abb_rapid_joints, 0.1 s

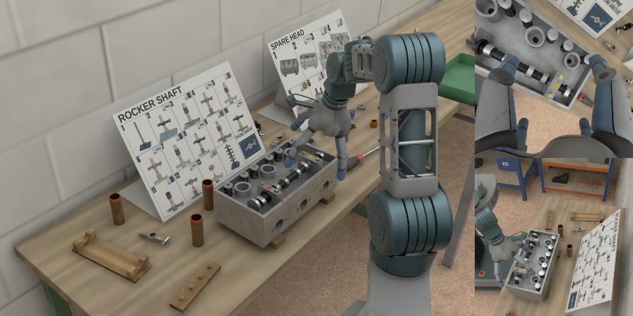R joints 77 -21 18 105 -9 43 70, 376 -497 165, 23 -13 -97, -47 -88 0, 160, tips 0 -93 158, 94 0 157, 0 93 158, -93 0 157. Torso joints 593. Base. Camera 34 570 908, 39 -72 -57, -89 -46 -1
MoveAbsJ [77.3,-21.5,17.7,105.4,-9.2,43.0,69.6], vmax, fine, tool0;
g_MoveTo 160.4;
Set_thumb [0.0,-92.9,157.6];
Set_index [93.6,0.0,157.2];
Set_middle [0.0,92.9,157.6];
Set_ring [-93.1,0.0,157.5];
Set_torso [593.2];
Set_base [0.0,0.0,0.0];

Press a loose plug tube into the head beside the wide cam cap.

MoveAbsJ [76.8,-22.7,14.4,106.5,-9.8,43.9,67.1], vmax, fine, tool0;
g_MoveTo 142.8;
Set_thumb [0.0,-81.1,157.6];
Set_index [81.1,0.0,158.0];
Set_middle [0.0,80.8,157.7];
Set_ring [-81.5,0.0,157.4];
